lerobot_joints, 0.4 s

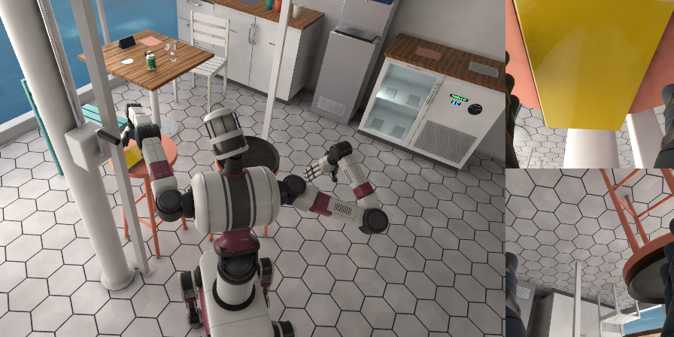R joints 136 127 105 141 -79 -97 -75, 348 -480 919, 34 0 -94, 0 100 0, 126, tips 0 -75 145, 23 74 147, 0 74 147, -23 74 147. L joints 135 10 -7 36 -5 -78 35, 771 399 814, -14 14 -98, -71 -71 0, 126, tips 0 75 145, 23 -74 146, 0 -74 147, -23 -74 147. Torso joints 66. Camera -658 241 2005, 69 -25 -68, -25 -96 10
{"right_j1.pos": 135.7, "right_j2.pos": 127.1, "right_j3.pos": 104.5, "right_j4.pos": 141.4, "right_j5.pos": -79.2, "right_j6.pos": -97.1, "right_j7.pos": -75.0, "right_grip.pos": 100, "right_thumb_x.pos": 0.0, "right_thumb_y.pos": -75.3, "right_thumb_z.pos": 145.1, "right_index_x.pos": 23.0, "right_index_y.pos": 73.7, "right_index_z.pos": 146.7, "right_middle_x.pos": 0.0, "right_middle_y.pos": 73.7, "right_middle_z.pos": 146.7, "right_ring_x.pos": -23.0, "right_ring_y.pos": 73.7, "right_ring_z.pos": 146.7, "left_j1.pos": 135.3, "left_j2.pos": 9.5, "left_j3.pos": -7.5, "left_j4.pos": 35.5, "left_j5.pos": -5.1, "left_j6.pos": -78.3, "left_j7.pos": 34.6, "left_grip.pos": 100, "left_thumb_x.pos": 0.0, "left_thumb_y.pos": 75.4, "left_thumb_z.pos": 144.6, "left_index_x.pos": 23.0, "left_index_y.pos": -74.0, "left_index_z.pos": 146.5, "left_middle_x.pos": 0.0, "left_middle_y.pos": -74.3, "left_middle_z.pos": 146.8, "left_ring_x.pos": -23.0, "left_ring_y.pos": -73.9, "left_ring_z.pos": 146.5, "t1.pos": 65.8}

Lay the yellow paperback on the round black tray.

{"right_j1.pos": 135.6, "right_j2.pos": 127.1, "right_j3.pos": 104.5, "right_j4.pos": 141.4, "right_j5.pos": -79.3, "right_j6.pos": -97.0, "right_j7.pos": -75.0, "right_grip.pos": 100, "right_thumb_x.pos": 0.0, "right_thumb_y.pos": -75.3, "right_thumb_z.pos": 145.1, "right_index_x.pos": 23.0, "right_index_y.pos": 73.6, "right_index_z.pos": 146.8, "right_middle_x.pos": 0.0, "right_middle_y.pos": 73.6, "right_middle_z.pos": 146.8, "right_ring_x.pos": -23.0, "right_ring_y.pos": 73.6, "right_ring_z.pos": 146.8, "left_j1.pos": 133.4, "left_j2.pos": 9.5, "left_j3.pos": -7.3, "left_j4.pos": 35.7, "left_j5.pos": -4.9, "left_j6.pos": -76.1, "left_j7.pos": 34.8, "left_grip.pos": 100, "left_thumb_x.pos": 0.0, "left_thumb_y.pos": 75.5, "left_thumb_z.pos": 144.5, "left_index_x.pos": 23.0, "left_index_y.pos": -73.6, "left_index_z.pos": 147.2, "left_middle_x.pos": 0.0, "left_middle_y.pos": -74.3, "left_middle_z.pos": 146.7, "left_ring_x.pos": -23.0, "left_ring_y.pos": -73.6, "left_ring_z.pos": 147.3, "t1.pos": 65.8}
